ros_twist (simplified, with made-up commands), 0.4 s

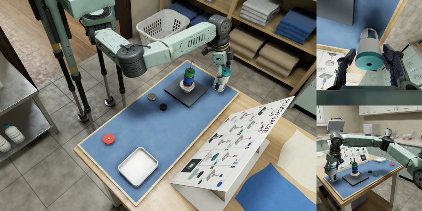R 734 327 94, 31 14 -94, -40 92 0, 72. Base. Camera 1074 -384 804, -44 41 -80, 64 77 5

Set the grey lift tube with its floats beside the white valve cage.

twist: {linear: {x: 0.000, y: 0.000, z: 0.030}, angular: {x: 0.00, y: 0.00, z: 0.00}}
gripper: {position: 0.072}
cmd_vel: {linear: {x: 0.000, y: 0.000}, angular: {z: 0.000}}
